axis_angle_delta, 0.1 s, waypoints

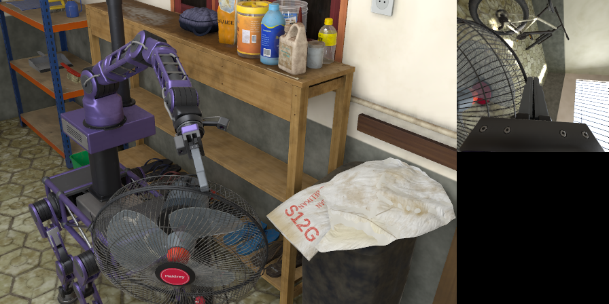R 864 -171 1095, 81 -35 -47, 33 -38 86, 1. Camera 1659 -744 1676, -69 56 -46, 63 78 0

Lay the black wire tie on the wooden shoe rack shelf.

position: 0.1 -0.3 0.9; rotation: -0.96 0.14 0.26 1.0; gripper: 0.0
